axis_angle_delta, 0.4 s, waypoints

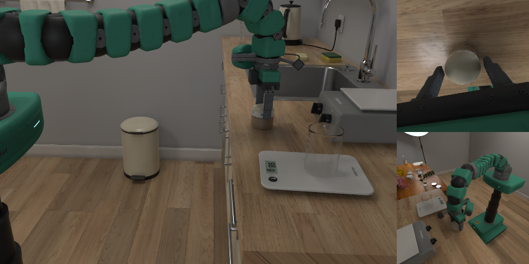R 717 232 50, 0 0 -100, 15 -99 0, 75. Camera 572 -812 417, -3 92 -39, 100 4 1

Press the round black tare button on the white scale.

position: 0.1 0.1 0.3; rotation: 0.00 0.08 -1.00 1.0; gripper: 9.1
